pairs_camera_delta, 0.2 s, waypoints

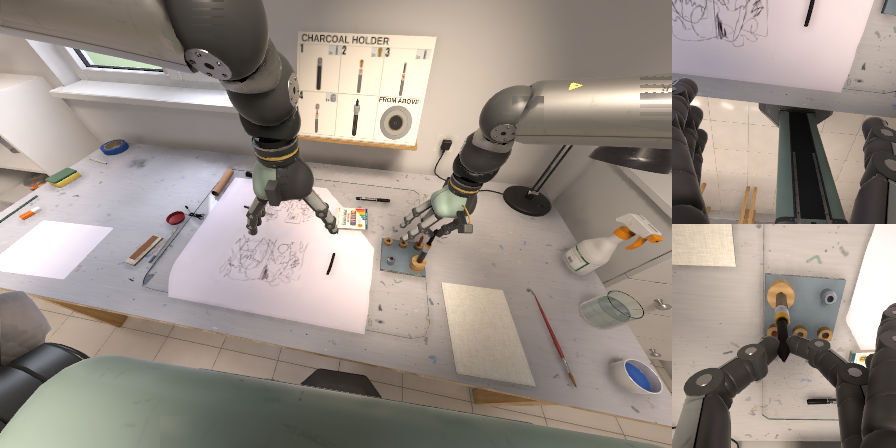R 256 20 576, -3 64 77, -100 -4 0, 3, tips 0 -12 144, 23 84 143, 0 9 146, -23 78 145. L -80 -1 427, 0 64 77, 99 10 -8, 126, tips 0 76 145, 23 -74 147, 0 -74 147, -23 -74 147. Base. Camera 650, 0 -64 -77

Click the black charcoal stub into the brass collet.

R: position x=+1 y=+4 z=+5 grip=-3 thumb thumb_x=+0 thumb_y=+19 thumb_z=-10 index index_x=+0 index_y=+5 index_z=-3 middle middle_x=+0 middle_y=-30 middle_z=-18 ring ring_x=+0 ring_y=+0 ring_z=+0 | L: position x=+0 y=+0 z=+0 | base forward=+0 left=+0 turn_left=+0.0
